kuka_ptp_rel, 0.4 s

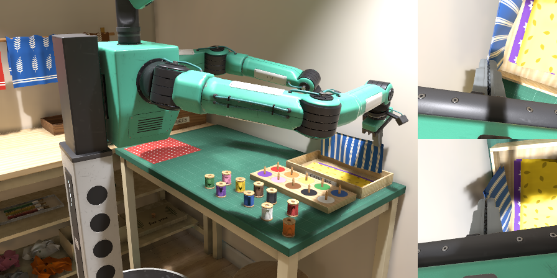R joints 77 55 -77 74 -95 65 -81, 756 -434 948, 40 18 -90, -90 -11 -42, 2. L joints 92 -18 -106 44 -99 63 -17, 733 -227 950, 43 -10 -90, -90 -10 -42, 2. Torso joints 630. Base. Camera -410 -1254 1395, 49 81 -31, 85 -52 -2

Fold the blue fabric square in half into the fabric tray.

R: PTP_REL {A1 0.09, A2 0.12, A3 -0.01, A4 0.43, A5 -0.10, A6 0.12, A7 0.36}
R: GRIP(0.3)
L: PTP_REL {A1 0.08, A2 0.40, A3 -0.06, A4 0.63, A5 -0.08, A6 -0.05, A7 0.27}
L: GRIP(0.6)
